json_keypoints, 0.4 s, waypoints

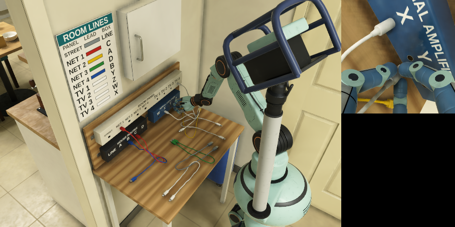R 621 -211 81, 78 7 -63, 38 -84 38, 8, tips 0 -10 147, 8 5 147, -12 11 147. Base. Camera -186 913 1200, 46 -61 -64, -80 -60 -1
{"arm": {"points": [528.3, -219.4, 156.1, 616.0, -199.6, 75.5, 626.8, -223.3, 86.2], "thumb": [0.0, -10.3, 146.7], "index": [8.4, 4.7, 147.1], "middle": [-12.4, 10.7, 146.9]}, "base": [0.0, 0.0, 0.000]}

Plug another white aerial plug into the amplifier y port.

{"arm": {"points": [532.7, -219.5, 152.4, 622.2, -203.2, 73.4, 629.8, -220.0, 81.1], "thumb": [0.0, -2.8, 143.2], "index": [8.2, 4.7, 147.1], "middle": [-5.8, 0.1, 141.9]}, "base": [0.2, 0.0, 0.000]}
